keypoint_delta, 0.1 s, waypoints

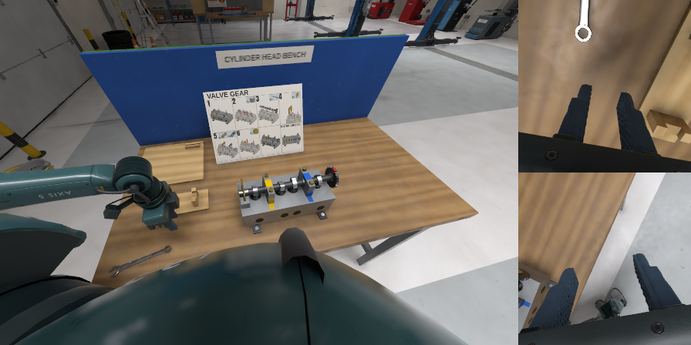R 472 177 190, 20 95 25, 76 1 -65, 58. L -255 478 229, 0 100 0, -30 0 96, 28. Base. Head 10 49. Camera 572, 0 75 66, 100 0 0

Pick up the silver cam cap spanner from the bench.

R500500500500500499500500500 L500501500 B504470528
